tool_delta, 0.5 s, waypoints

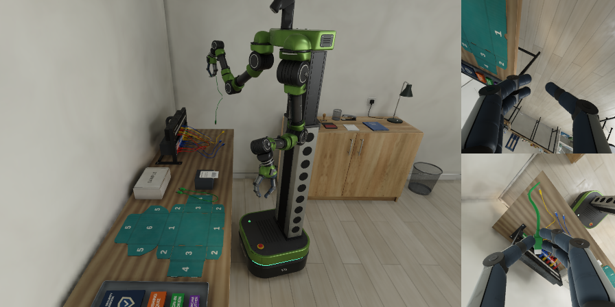R -154 387 2134, -1 100 0, 78 0 -63, 7, tips 0 -13 145, 12 10 146, -12 12 147. L 150 745 995, -24 88 -41, 93 33 16, 22, tips 0 20 146, 12 -19 147, -12 -19 147. Base. Camera 1706, 0 46 89, 100 1 0

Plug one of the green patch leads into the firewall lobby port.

R500500500500500500493t500515494i500490496m500486495 L500500500500500500499t500500500i500500500m500500500
